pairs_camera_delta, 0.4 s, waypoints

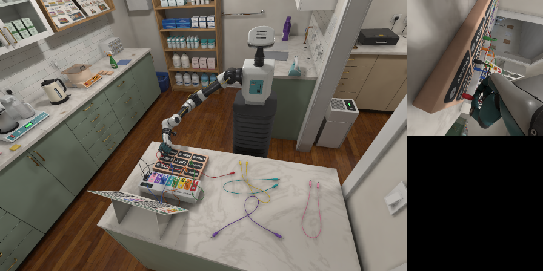R -289 126 1304, -59 80 -10, 69 44 -57, 0, tips 17 38 107, 19 54 110, 6 45 63, -11 43 56, -22 42 51. Base. Camera 1898, -9 -73 -68

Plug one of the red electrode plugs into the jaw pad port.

position x=+2 y=+6 z=+6 rotation rx=+0.1 ry=+0.1 rz=-0.2 grip=+1 thumb thumb_x=+3 thumb_y=+18 thumb_z=-11 index index_x=+4 index_y=-18 index_z=-13 middle middle_x=+0 middle_y=+0 middle_z=+0 ring ring_x=+0 ring_y=+0 ring_z=+0 little little_x=+1 little_y=-1 little_z=+1 | base forward=+0 left=+0 turn_left=+0.0
